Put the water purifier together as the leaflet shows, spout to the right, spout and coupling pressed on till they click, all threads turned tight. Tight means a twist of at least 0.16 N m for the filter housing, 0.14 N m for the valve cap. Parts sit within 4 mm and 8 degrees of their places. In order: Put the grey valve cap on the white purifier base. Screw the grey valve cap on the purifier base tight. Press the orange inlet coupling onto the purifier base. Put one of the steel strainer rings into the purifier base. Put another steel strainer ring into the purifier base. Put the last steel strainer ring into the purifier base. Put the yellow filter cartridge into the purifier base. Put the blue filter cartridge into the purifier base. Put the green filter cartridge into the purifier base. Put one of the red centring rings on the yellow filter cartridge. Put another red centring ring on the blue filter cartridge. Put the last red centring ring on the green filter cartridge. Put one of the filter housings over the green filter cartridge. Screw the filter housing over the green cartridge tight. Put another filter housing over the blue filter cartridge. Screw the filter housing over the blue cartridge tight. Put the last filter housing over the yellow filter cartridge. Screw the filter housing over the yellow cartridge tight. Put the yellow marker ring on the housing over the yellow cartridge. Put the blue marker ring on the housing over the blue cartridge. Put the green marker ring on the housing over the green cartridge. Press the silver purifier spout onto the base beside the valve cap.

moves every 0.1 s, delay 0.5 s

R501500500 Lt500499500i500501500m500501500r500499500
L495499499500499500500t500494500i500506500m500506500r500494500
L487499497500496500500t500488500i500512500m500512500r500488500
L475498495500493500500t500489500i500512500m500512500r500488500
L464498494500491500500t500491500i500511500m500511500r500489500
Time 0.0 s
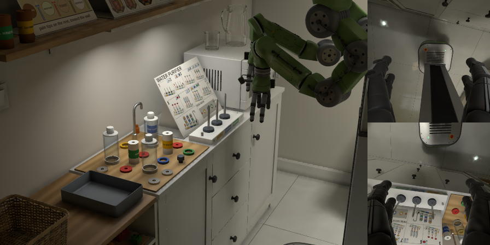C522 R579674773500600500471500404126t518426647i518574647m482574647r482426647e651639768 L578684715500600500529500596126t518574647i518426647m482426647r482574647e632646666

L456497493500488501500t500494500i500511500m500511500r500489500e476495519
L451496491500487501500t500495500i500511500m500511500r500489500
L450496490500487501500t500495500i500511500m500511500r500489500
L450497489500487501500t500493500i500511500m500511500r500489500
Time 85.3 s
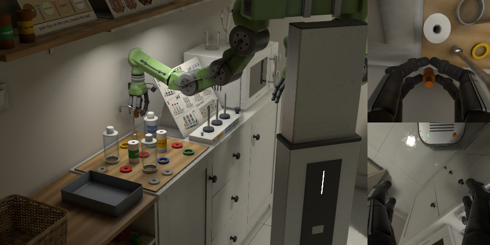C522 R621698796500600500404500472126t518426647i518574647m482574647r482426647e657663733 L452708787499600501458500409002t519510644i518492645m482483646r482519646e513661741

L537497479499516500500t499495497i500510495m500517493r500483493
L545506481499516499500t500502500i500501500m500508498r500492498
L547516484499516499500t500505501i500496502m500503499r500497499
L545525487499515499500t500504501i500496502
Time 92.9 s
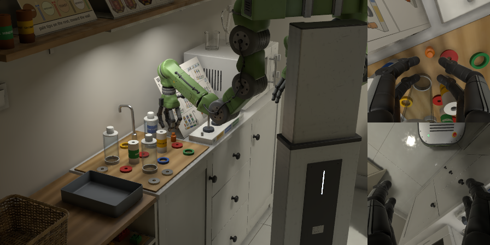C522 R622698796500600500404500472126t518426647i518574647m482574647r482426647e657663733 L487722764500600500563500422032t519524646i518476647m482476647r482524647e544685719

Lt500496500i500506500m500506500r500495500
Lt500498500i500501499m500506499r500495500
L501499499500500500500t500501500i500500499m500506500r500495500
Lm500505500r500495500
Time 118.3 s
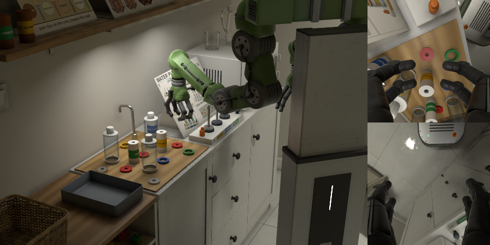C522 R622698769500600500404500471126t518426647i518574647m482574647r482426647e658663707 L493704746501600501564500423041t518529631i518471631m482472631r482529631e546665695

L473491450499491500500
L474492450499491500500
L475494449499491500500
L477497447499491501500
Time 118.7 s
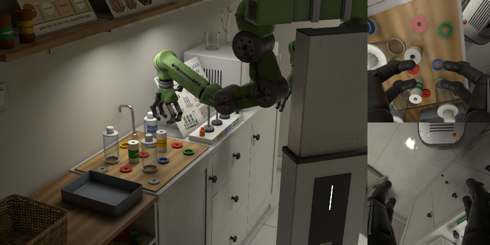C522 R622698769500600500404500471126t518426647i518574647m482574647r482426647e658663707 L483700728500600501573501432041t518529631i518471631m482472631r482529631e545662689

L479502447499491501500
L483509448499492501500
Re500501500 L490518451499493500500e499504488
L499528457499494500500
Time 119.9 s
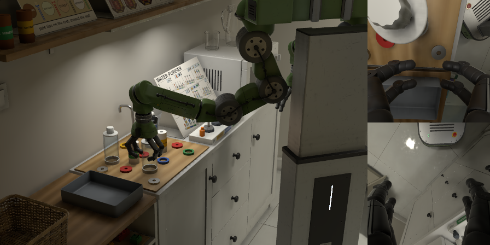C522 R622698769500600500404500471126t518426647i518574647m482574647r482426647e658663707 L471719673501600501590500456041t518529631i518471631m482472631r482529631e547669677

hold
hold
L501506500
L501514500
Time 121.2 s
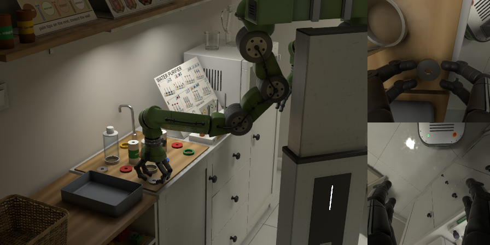C522 R622698769500600500404500471126t518426647i518574647m482574647r482426647e658663707 L476738673500600500589500455032t518523631i518474631m482475631r482525631e553677677

L500499500t500497497i500508496m500508496r500492496
L500493500t500494496i500513494m500513494r500487494
L500486499
L501483499r500487494
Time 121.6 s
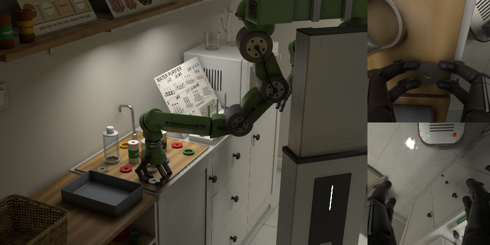C522 R622698769500600500404500471126t518426647i518574647m482574647r482426647e658663707 L476739673500600500589500455027t518521631i518479631m482479631r482521631e553677677

L501484499i500512494
L501490500
hold
hold
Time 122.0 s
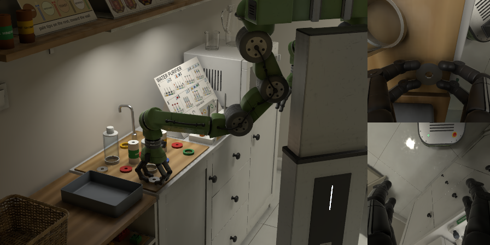C522 R622698769500600500404500471126t518426647i518574647m482574647r482426647e658663707 L476737673500600500589500455027t519522630i518479630m482480630r482521631e553677677

hold
L498490500
L494479501
L489467502500499500500
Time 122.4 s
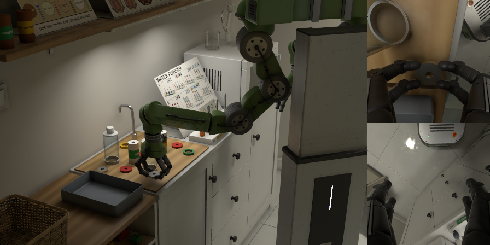C522 R622698769500600500404500471126t518426647i518574647m482574647r482426647e658663707 L476732673500600500589500455027t519522630i518479630m482480630r482521631e553676677

L487458505
L486452509
L486450513
L489453521500501500500
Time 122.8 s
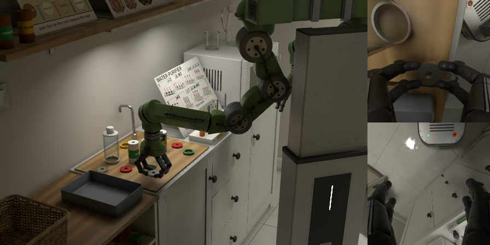C522 R622698769500600500404500471126t518426647i518574647m482574647r482426647e658663707 L474727673500600500590500455027t519522630i518479630m482480630r482521631e551674677

L493458530500502500500
L500468539500504499500
L507478546500506499500
L514488550500507500500
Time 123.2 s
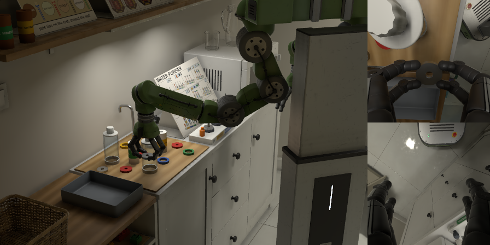C522 R622698769500600500404500471126t518426647i518574647m482574647r482426647e658663707 L468706678500600500590500456027t519522630i518479630m482480630r482521631e543666677

L519496550500507500500
L523501549501507500500
L525503548501507500500
L527505546501507500500
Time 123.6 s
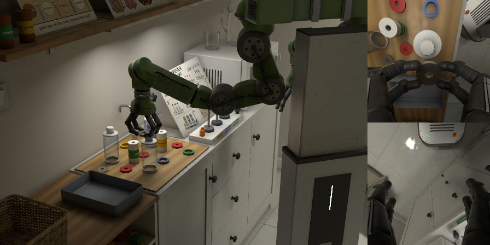C522 R622698769500600500404500471126t518426647i518574647m482574647r482426647e658663707 L468694696500600499587500450027t519522630i518479630m482480630r482521631e539657681

L529506545501507499500
L530506544501507499500
L531505544501507500500m500511495r500486493
L532504543501508500500
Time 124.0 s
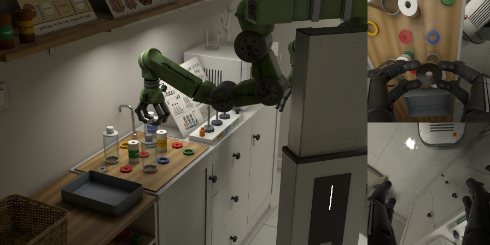C522 R622698769500600500404500471126t518426647i518574647m482574647r482426647e658663707 L477695717500600499581500441027t519522630i518479630m482480630r482521631e543659687

L532503543501508500500
L533502542501507499500
L533501542501507499500
L534500542501507500500
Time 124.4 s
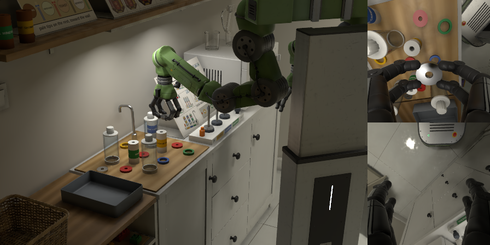C522 R622698769500600500404500471126t518426647i518574647m482574647r482426647e658663707 L488698735500600499575500434027t519522630i518479630m482480630r482521631e546662691

L534500541501508500500
L534500541501508499500
L534500542501507499500
L534500542501507500500
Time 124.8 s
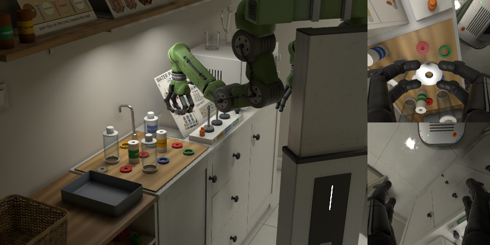C522 R622698769500600500404500471126t518426647i518574647m482574647r482426647e658663707 L503699756500600499566499425027t519522630i518479630m482480630r482521631e547663698

L534500542501508500500
L534500542501508500500
L533500541502507500500
L532500539502507499500
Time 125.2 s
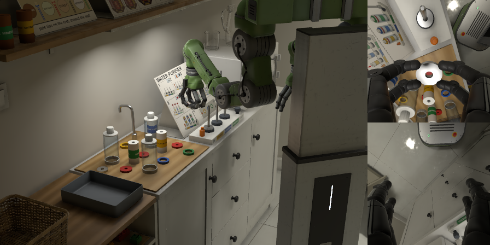C522 R622698769500600500404500471126t518426647i518574647m482574647r482426647e658663707 L518700775500600499558499418027t519522630i518479630m482480630r482521631e548663708

L529500536501507499500
L522500528501505500500
L514499518502503500500
L507499508502502500500
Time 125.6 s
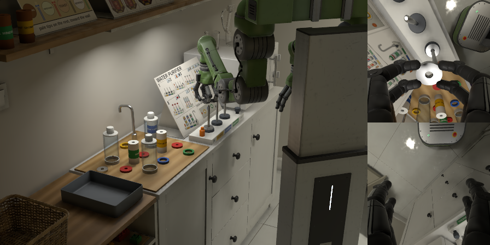C522 R622698769500600500404500471126t518426647i518574647m482574647r482426647e658663707 L530700791500600499549499413027t519522630i518479630m482480630r482521631e551663722

hold
hold
hold
hold
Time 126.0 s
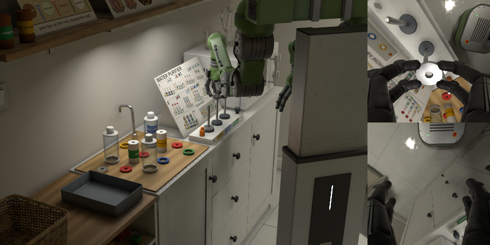C522 R622698769500600500404500471126t518426647i518574647m482574647r482426647e658663707 L540701804500600499542499409027t519522630i518479630m482480630r482521631e554661732

hold
hold
L499499499
hold
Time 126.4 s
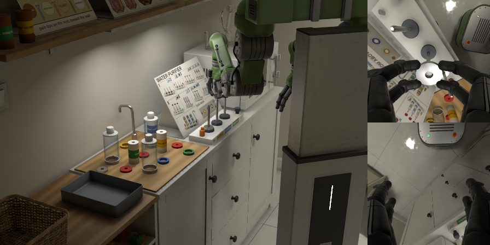C522 R622698769500600500404500471126t518426647i518574647m482574647r482426647e658663707 L540701804500600500541500409027t519522630i518479630m482480630r482521631e554661732

hold
hold
L500505499
L500511499
L500514498
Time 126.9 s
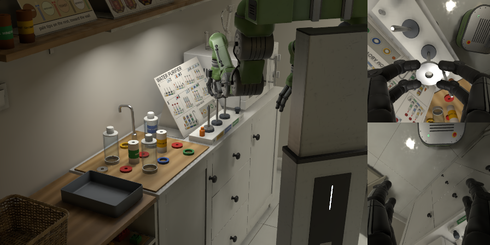C522 R622698769500600500404500471126t518426647i518574647m482574647r482426647e658663707 L540701804500600500541500409027t519522630i518479630m482480630r482521631e554661732

L500514498
L500521499
L500529499
L500534499
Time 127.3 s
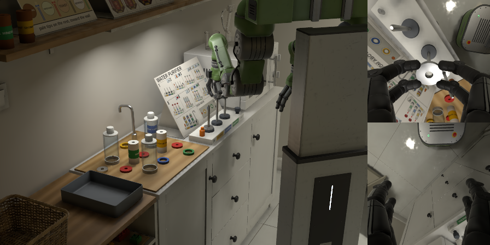C522 R622698769500600500404500471126t518426647i518574647m482574647r482426647e658663707 L540704804500600500542500409027t519522630i518479630m482480630r482521631e554663732

L500535499
L500528499
L500518499
L501508499
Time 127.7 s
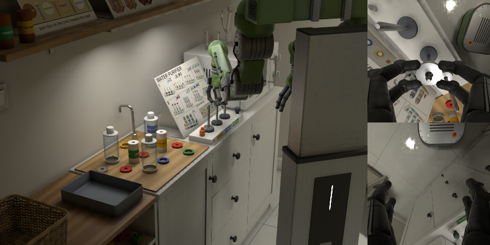C522 R622698769500600500404500471126t518426647i518574647m482574647r482426647e658663707 L540713804500600499541499409027t519522630i518479630m482480630r482521631e554667731

hold
hold
Lt500494497r500486492
Lt500495498i500509496m500508496r500489494
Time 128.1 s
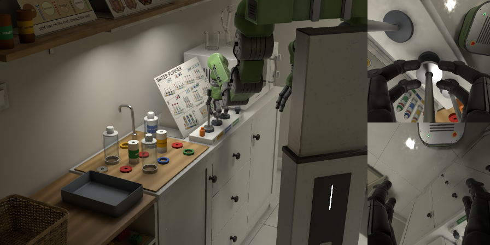C522 R622698769500600500404500471126t518426647i518574647m482574647r482426647e658663707 L540725804500600499542499409027t519522630i518479630m482480630r482521631e554671729

Lt500498499i500503499m500503499r500496498
L500500498t500501500i500499500m500499500r500501500
Lt500502500
Lt500503500i500498500m500498500r500502500
L500500499t500503500i500497500m500497500r500503500
Lt500505500i500494500m500493500r500506500
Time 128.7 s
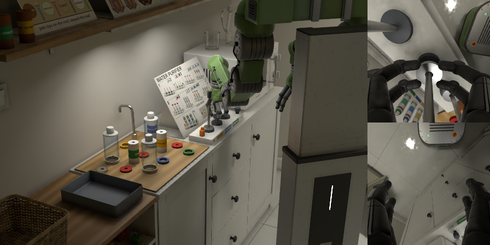C522 R622698769500600500404500471126t518426647i518574647m482574647r482426647e658663707 L540725804500600500541500409027t519522630i518479631m482480630r482521631e554671729

hold
Li500496500
hold
hold
hold
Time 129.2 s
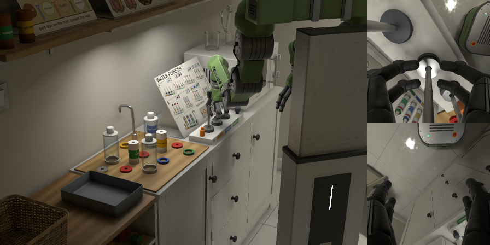C522 R622698769500600500404500471126t518426647i518574647m482574647r482426647e658663707 L540725804500600500541500409034t519526630i518475631m482476631r482525631e554671729

L500499499
L500490499
L499479499
L496464498500502500500
L492455496500504500500
L484452492500506500500
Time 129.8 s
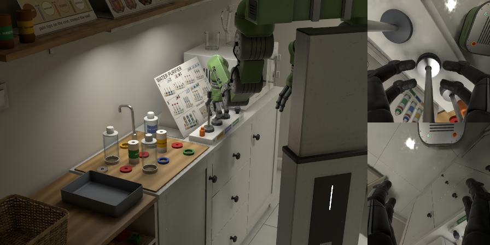C522 R622698769500600500404500471126t518426647i518574647m482574647r482426647e658663707 L540725804500600500541500409041t519529630i518472631m482472631r482528631e554671729

L477454488499509500500
L469461481499513500500
L464469474499516500500
L461478468499518500500
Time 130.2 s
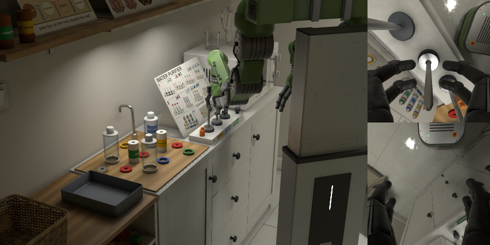C522 R622698769500600500404500471126t518426647i518574647m482574647r482426647e658663707 L538712804500600500539500408041t519529630i518471631m482472631r482528631e553668730

L460486464499519500500
L460493461499519500500
L461497459499519500500
L462499459499519501500
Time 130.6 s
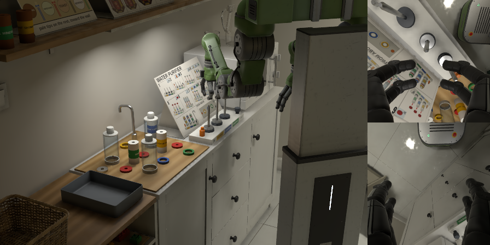C522 R622698769500600500404500471126t518426647i518574647m482574647r482426647e658663707 L528697798500600501525501403041t519529630i518471631m482472631r482528631e548660726

L462500459499519501500
L462501459499519501500
L462501459499518500500
L462501459499518500500
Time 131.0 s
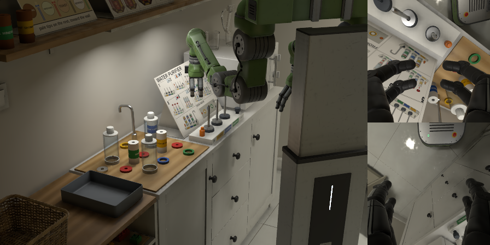C522 R622698769500600500404500471126t518426647i518574647m482574647r482426647e658663707 L509692780501600501494501400041t519529630i518471631m482472631r482528631e543656716

L462500460499519501500
L462499461499519501500
L463499461499519501500
L463500461499519501500
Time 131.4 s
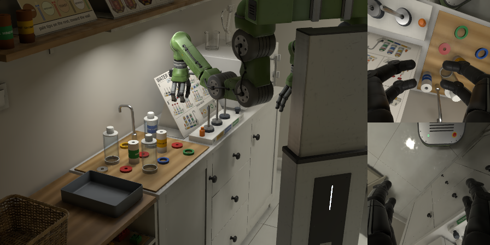C522 R622698769500600500404500471126t518426647i518574647m482574647r482426647e658663707 L496692765500600501470501405041t519529630i518471631m482472631r482528631e540655706

L463499461500518501500
L463499461500518500500
L463500461499519500500
L463501461499519501500
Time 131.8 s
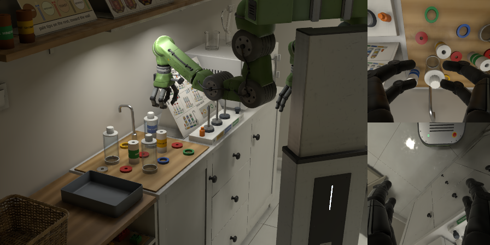C522 R622698769500600500404500471126t518426647i518574647m482574647r482426647e658663707 L477692745501600500442501419041t519529630i518471631m482472631r482528631e535652700

L464502462500518502500
L466503464500518501500
L468504467500519501500
L470507470500519501500
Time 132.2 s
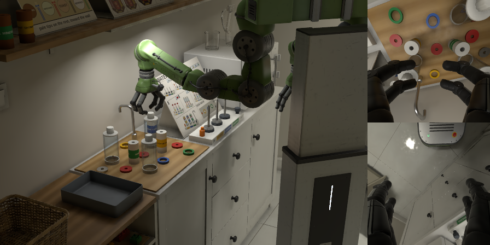C522 R622698769500600500404500471126t518426647i518574647m482574647r482426647e658663707 L463692730501600500424501435041t519529630i518471631m482472631r482528631e527649695

L472510472500518502500
L475512476500518502500
L479514480500519501500e485494494
L482516483500519501500e486497495
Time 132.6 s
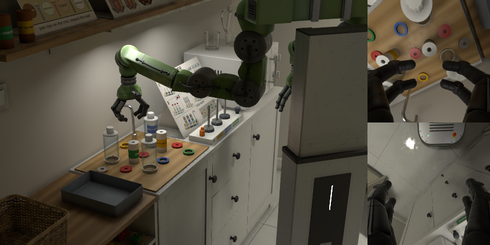C522 R622698769500600500404500471126t518426647i518574647m482574647r482426647e658663707 L448694714501600500409501459041t519529630i518471631m482472631r482528631e518646691

L484518486500518501500
L486520489500518501500
L488520492500519502500
L490522494500519502500
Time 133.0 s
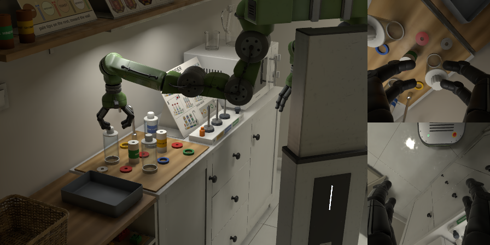C522 R622698769500600500404500471126t518426647i518574647m482574647r482426647e658663707 L435700702501600500401501489041t519529630i518471631m482472631r482528631e510644688

L492523496500518501500
L494524498500518501500
Re500499500 L495524499500519501500e494512500
L496523500500518501500
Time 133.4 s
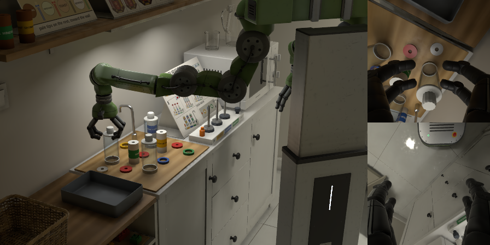C522 R622698769500600500404500471126t518426647i518574647m482574647r482426647e658663707 L428708696501600500401501517041t519529630i518471631m482472631r482528631e504644686

L497521501501516501500
L499516502501512501500
L500511501500508501500
L500504500500505501500
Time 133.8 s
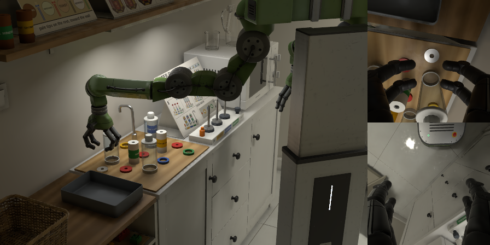C522 R622698769500600500404500471126t518426647i518574647m482574647r482426647e658663707 L425718695501600500408501540041t519529630i518471631m482472631r482528631e500646686

hold
hold
hold
L501499500
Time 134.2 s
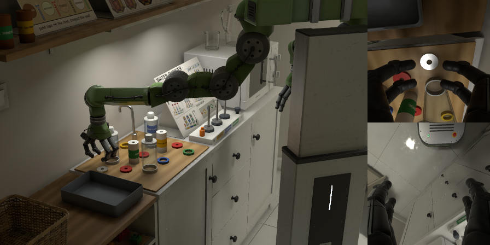C522 R622698769500600500404500471126t518426647i518574647m482574647r482426647e658663707 L424726696501600500419501559041t519529630i518471631m482472631r482528631e498648686

L501503500
L502509500
L503516500
L502522500
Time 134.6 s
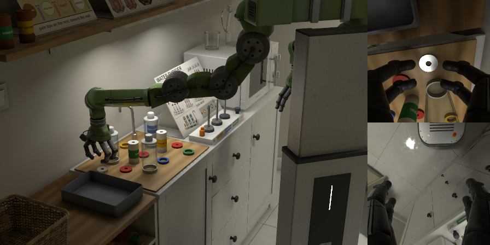C522 R622698769500600500404500471126t518426647i518574647m482574647r482426647e658663707 L423727696500600500421500561041t519529630i518471631m482472631r482528631e498649686

L502522500t500494500i500505500m500505500r500495500
L502517500
L501510500i500505500m500505500r500495500
Li500505500m500505500r500495500
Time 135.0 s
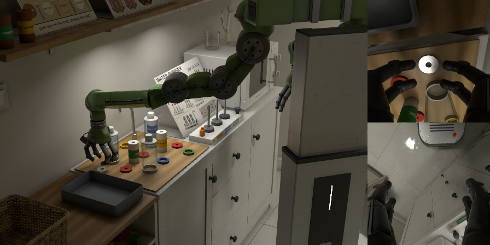C522 R622698769500600500404500471126t518426647i518574647m482574647r482426647e658663707 L424732696501600500421501561041t519529630i518471631m482472631r482528631e498650686

Lt500499500i500505500m500505500r500495500
Lt500498500i500505500m500505500r500495500
Lt500497501i500500499m500499500r500500499
Lt500500499i500503498m500503498r500497498
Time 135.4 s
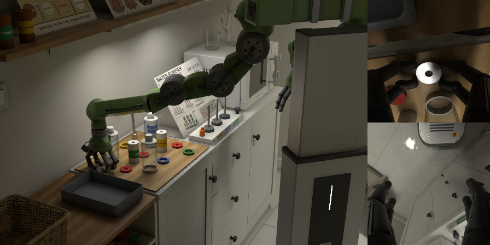C522 R622698769500600500404500471126t518426647i518574647m482574647r482426647e658663707 L424739696501600500421501561031t519523630i518476631m482476630r482524631e496652686

L501495499t500497498i500508496m500508496r500491496
L501488499t500496497i500511496m500510496r500490496
L501483499i500510496
L502482500r500489495
L502487499
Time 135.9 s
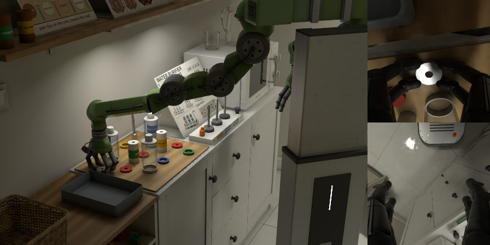C522 R622698769500600500404500471126t518426647i518574647m482574647r482426647e658663707 L424739696500600500421500561027t519521631i518479631m482479631r482521631e496652686

L501494499
hold
L501498500
hold
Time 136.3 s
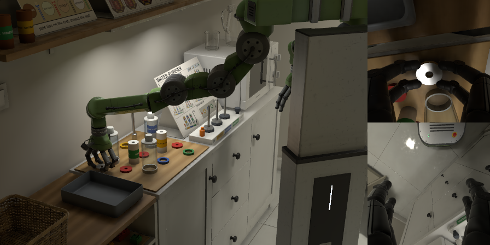C522 R622698769500600500404500471126t518426647i518574647m482574647r482426647e658663707 L424734696500600500421500561026t519522630i518479631m482480630r482521631e498651686

hold
L504489496500498500500
L508479492500496500500
L514467489500494500500i500510495
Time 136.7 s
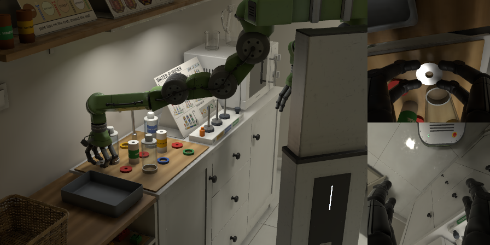C522 R622698769500600500404500471126t518426647i518574647m482574647r482426647e658663707 L424732696500600500421500561026t519522630i518479631m482481630r482521631e498651686

L519458488500492500500t499494497i500512495m500510495r500487494
L523453492500492500500i500513494m500511494r500486493
L526452498500493499500t500493496
L529454509500494499500
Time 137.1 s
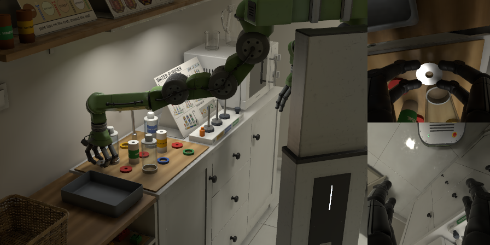C522 R622698769500600500404500471126t518426647i518574647m482574647r482426647e658663707 L425728695500600500419500559026t519522630i518479631m482481630r482521631e501651685

L531459519499495498500
L532466529499497498500
L532472536
L533479540
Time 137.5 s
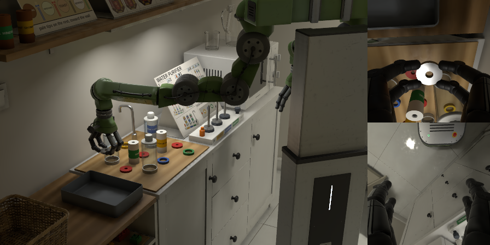C522 R622698769500600500404500471126t518426647i518574647m482574647r482426647e658663707 L433712692499600500414499550027t518522630i518480631m482480630r482521631e512650683

L533484542
L534490544500501499500
L534494545500502499500
L535498545
